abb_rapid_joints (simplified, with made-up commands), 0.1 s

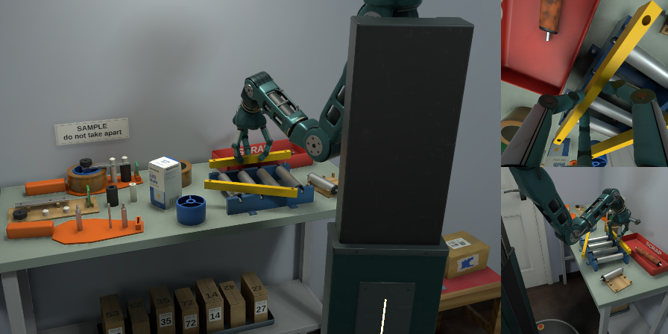R joints -44 19 99 -15 -81 -160, 431 297 91, 0 0 -100, -93 -35 0, 37, tips 0 -7 152, 32 18 152, -32 18 153. Torso joints 823. Base. Camera -1199 275 743, 92 1 -39, 2 -100 1
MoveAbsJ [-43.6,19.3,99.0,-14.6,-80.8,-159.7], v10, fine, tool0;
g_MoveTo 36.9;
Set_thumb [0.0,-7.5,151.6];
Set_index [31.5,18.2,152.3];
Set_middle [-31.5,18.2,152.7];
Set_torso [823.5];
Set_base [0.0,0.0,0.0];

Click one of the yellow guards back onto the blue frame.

MoveAbsJ [-43.7,19.6,98.3,-14.7,-80.9,-159.7], v30, fine, tool0;
g_MoveTo 22.2;
Set_thumb [0.0,14.2,138.5];
Set_index [24.7,14.3,150.4];
Set_middle [-22.9,13.4,150.5];
